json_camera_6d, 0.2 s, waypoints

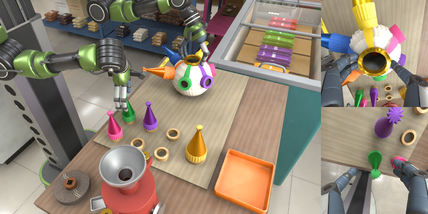R -127 -32 853, 2 72 69, -11 69 -72, 84, tips 0 -51 145, 12 50 147, -12 51 147. L 134 -197 956, 3 73 69, 75 44 -50, 69, tips 0 43 145, 12 -44 147, -12 -43 147. Base. Camera 688, -3 -72 -69
{"right": {"position": [-0.127, -0.032, 0.853], "rotation": [0.994, 0.063, -0.092, -0.110, 0.689, -0.716], "gripper": 0.084, "thumb": [0.000, -0.051, 0.145], "index": [0.012, 0.050, 0.147], "middle": [-0.012, 0.051, 0.147]}, "left": {"position": [0.134, -0.197, 0.956], "rotation": [0.664, -0.528, 0.529, 0.747, 0.441, -0.497], "gripper": 0.069, "thumb": [0.000, 0.043, 0.145], "index": [0.012, -0.044, 0.147], "middle": [-0.012, -0.043, 0.147]}, "base": [0.000, 0.000, 0.000]}

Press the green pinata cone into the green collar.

{"right": {"position": [-0.126, 0.005, 0.888], "rotation": [0.994, 0.060, -0.095, -0.110, 0.689, -0.717], "gripper": 0.064, "thumb": [0.000, -0.039, 0.145], "index": [0.012, 0.038, 0.147], "middle": [-0.012, 0.039, 0.147]}, "left": {"position": [0.134, -0.197, 0.956], "rotation": [0.664, -0.528, 0.530, 0.747, 0.441, -0.497], "gripper": 0.054, "thumb": [0.000, 0.041, 0.145], "index": [0.012, -0.043, 0.147], "middle": [-0.012, -0.042, 0.147]}, "base": [0.000, 0.000, 0.000]}
